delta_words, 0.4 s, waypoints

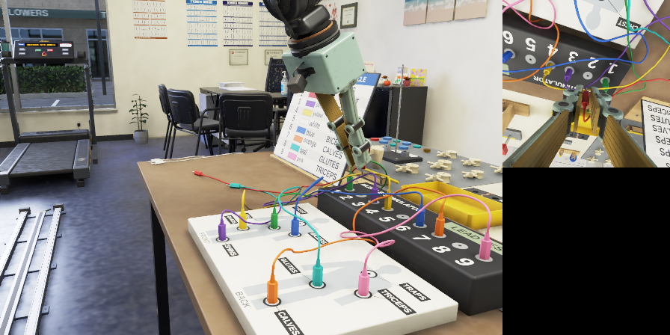R 210 187 820, 41 88 23, -50 0 87, 12. Base. Camera 1117, 0 25 97, 100 0 0

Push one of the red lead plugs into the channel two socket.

R up 4 tipaway 0 close 12 B500500500
